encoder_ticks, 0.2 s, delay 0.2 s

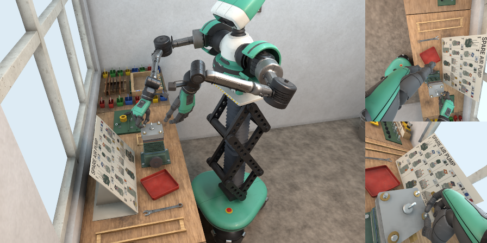R joints 85 24 -98 88 56 -51 50, 543 27 192, 1 1 -100, 89 45 1, 3, tips 11 34 106, 19 59 109, 7 45 63, -10 42 57, -22 42 52. L joints 95 71 -72 90 -69 91 -49, 500 302 450, 32 -85 -41, 8 -41 91, 10, tips 69 -88 87, 29 -109 120, 5 -116 127, -18 -110 121, -41 -93 104. Torso joints 382. Base. Camera 838 1257 1057, -31 -77 -56, -91 40 -4
3009,2322,934,3045,2688,1463,2616,3,11,34,106,19,59,109,7,45,63,-10,42,57,-22,42,52,3124,2860,1234,3068,1263,3080,1489,10,69,-88,87,29,-109,120,5,-116,127,-18,-110,121,-41,-93,104,382,0,0,2048

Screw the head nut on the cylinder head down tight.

3009,2322,934,3043,2689,1463,2615,11,14,29,106,18,65,108,7,44,68,-10,41,60,-21,41,54,3124,2860,1234,3068,1264,3080,1489,10,68,-87,87,29,-110,120,5,-117,127,-18,-110,121,-41,-93,105,382,0,0,2048
